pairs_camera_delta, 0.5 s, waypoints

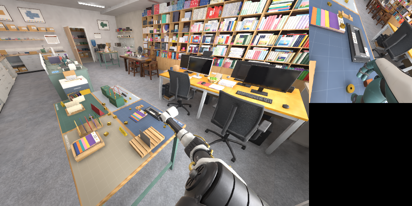R 95 177 935, 0 84 54, -16 -53 83, 40, tips 15 19 125, 23 74 126, 6 74 125, -10 40 66, -22 39 59. Base. Head -46 32. Camera 712, 0 -84 -54

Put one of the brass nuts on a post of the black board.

position x=+1 y=+38 z=+23 rotation rx=+0.4 ry=+0.1 rz=+0.1 grip=-1 thumb thumb_x=+0 thumb_y=+0 thumb_z=+0 index index_x=+0 index_y=+0 index_z=+0 middle middle_x=+0 middle_y=+0 middle_z=+0 ring ring_x=+0 ring_y=+0 ring_z=+0 little little_x=+0 little_y=+0 little_z=+0 | base forward=+0 left=+0 turn_left=+0.0 | head pan=+0.1 tilt=+0.0
